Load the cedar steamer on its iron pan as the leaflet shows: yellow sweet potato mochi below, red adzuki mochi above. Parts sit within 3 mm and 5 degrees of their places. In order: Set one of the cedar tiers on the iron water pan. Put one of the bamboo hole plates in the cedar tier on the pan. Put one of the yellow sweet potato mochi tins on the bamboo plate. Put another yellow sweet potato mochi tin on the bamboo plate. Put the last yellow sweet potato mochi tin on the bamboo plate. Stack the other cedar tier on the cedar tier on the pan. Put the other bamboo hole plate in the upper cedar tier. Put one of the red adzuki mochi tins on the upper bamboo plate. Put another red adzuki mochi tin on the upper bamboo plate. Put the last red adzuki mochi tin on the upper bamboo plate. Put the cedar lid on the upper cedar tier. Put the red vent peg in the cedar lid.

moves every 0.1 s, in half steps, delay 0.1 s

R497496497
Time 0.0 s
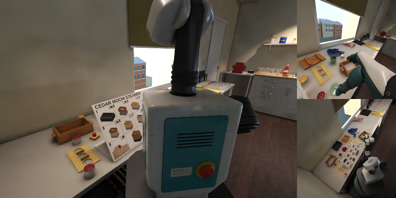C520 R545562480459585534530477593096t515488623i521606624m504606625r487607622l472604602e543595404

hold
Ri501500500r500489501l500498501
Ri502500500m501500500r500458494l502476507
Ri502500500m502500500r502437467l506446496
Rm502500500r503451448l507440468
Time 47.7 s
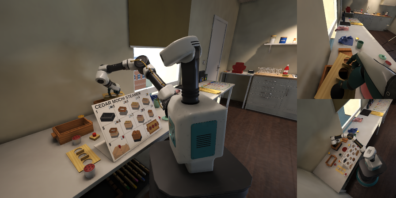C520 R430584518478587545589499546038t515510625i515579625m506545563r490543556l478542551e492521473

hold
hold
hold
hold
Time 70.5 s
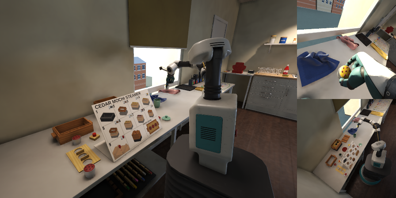C520 R549582580483599505530500595027t515517624i515573625m506545563r490542556l478541551e601524492

hold
hold
B501501503
B503504513
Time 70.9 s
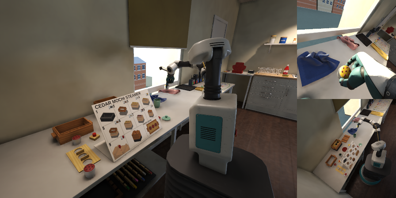C520 R549582580483598505529500596027t515517624i515573625m506545563r490542556l478541551e601524492

B507509528
R497496496 B510514544
B514519557
B516522566
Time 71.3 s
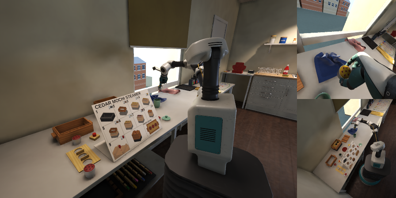C520 R526582575483598503520501598027t515517624i515573625m506545563r490542556l478541551e589524492

B517524573
B517525576
B517526577
B517525574
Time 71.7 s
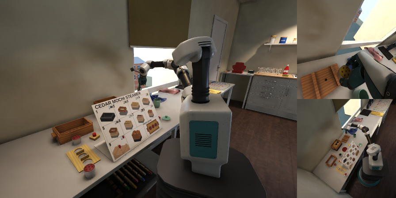C520 R474582556483599499500500600027t515517624i515573625m506545563r490542556l478541551e555524488

B515522568
B513519558
Rt500513498r500501500l500501500 B510515545
B508510532
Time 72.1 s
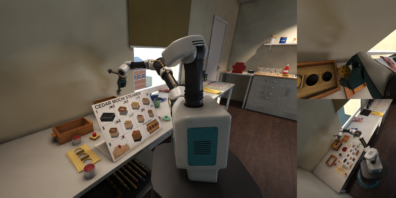C520 R434582530483599496481500598027t515517624i515573625m506545563r490542556l478541551e524524478

B504505516
hold
hold
hold
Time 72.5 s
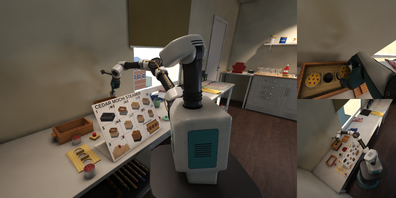C520 R425582523483599496477501597027t514517624i515573625m506545563r490543556l478542551e515524474

hold
hold
hold
hold
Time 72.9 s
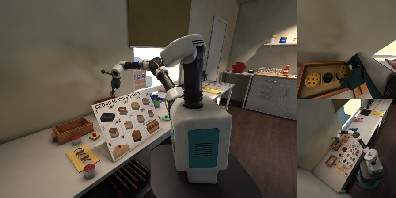C520 R425582523483599496477500597027t514517624i515573625m506545563r490543556l478542551e515524474

hold
R507502508498496499500
R508510516497492498500
R509522519495490496500
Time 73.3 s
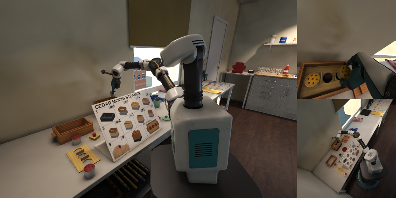C520 R426583524484599495476501597027t514517624i515573625m506545563r490543556l478542551e515524474

R506528515497492498500
R504520505
hold
hold
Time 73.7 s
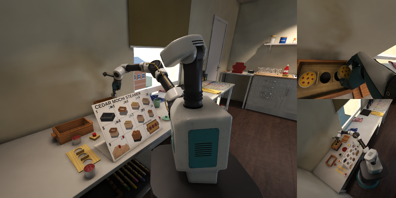C520 R426588527486599492472504596027t514517624i515573625m506545563r490543556l478542551e515528476

hold
hold
R504510498
R502524497
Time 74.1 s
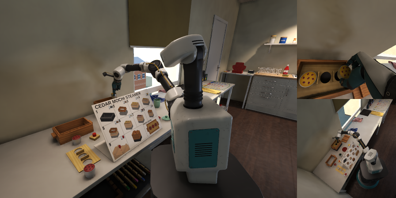C520 R426587527486599492472503596027t514517624i515573625m506545563r490543556l478542551e515528476

R504534495501500498500
R504530495
R502522497
R502514497
